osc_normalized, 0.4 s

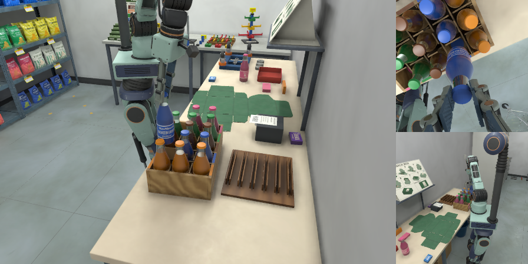R 116 -578 316, -19 11 -98, -50 -87 0, 26. Base. Camera 142 -1376 655, 9 85 -52, 99 -10 0

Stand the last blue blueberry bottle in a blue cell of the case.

[-0.001, -0.003, -0.187, 0.000, 0.000, 0.000, 0.80, 0.000, 0.000, 0.000]
